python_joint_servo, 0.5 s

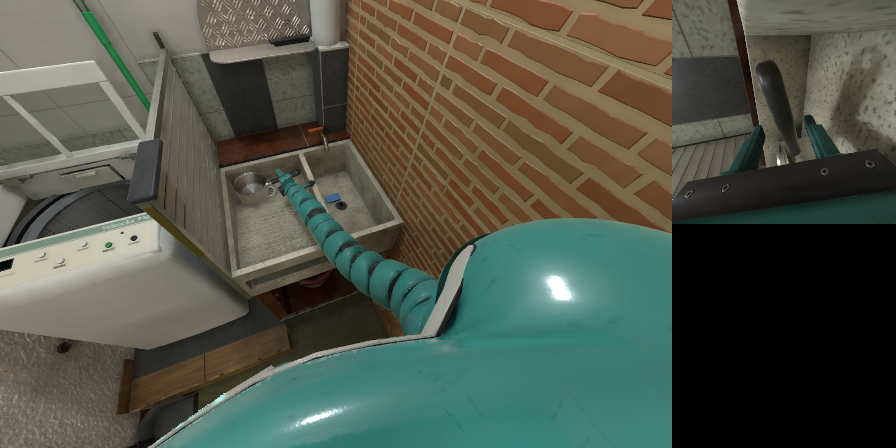R joints 27 14 -21 7 -17 -1 66, 904 -50 153, 94 19 -27, -22 -21 -95, 55. Torso joints 735. Camera 151 -26 850, 53 -19 -83, -34 -94 0
arm.servo_j([0.478, 0.244, -0.370, 0.116, -0.293, -0.026, 1.155])
arm.gripper.move(0.055)
torso.move(0.735)

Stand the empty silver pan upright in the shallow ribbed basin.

arm.servo_j([0.528, 0.134, -0.554, 0.278, -0.611, -0.228, 1.028])
arm.gripper.move(0.067)
torso.move(0.734)
